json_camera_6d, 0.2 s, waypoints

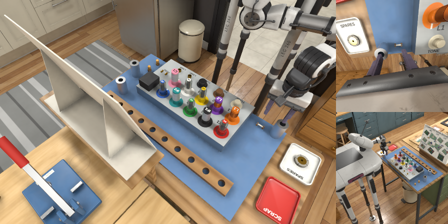R 369 10 743, -3 62 78, -82 -46 34, 53. Base. Camera 1572, 0 -59 -80
{"arm": {"position": [0.369, 0.010, 0.743], "rotation": [-0.565, 0.635, -0.527, -0.825, -0.455, 0.335], "gripper": 0.053}, "base": [0.000, 0.000, 0.000]}

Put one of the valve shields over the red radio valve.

{"arm": {"position": [0.391, 0.024, 0.734], "rotation": [-0.530, 0.676, -0.513, -0.848, -0.425, 0.316], "gripper": 0.053}, "base": [0.000, 0.000, 0.000]}
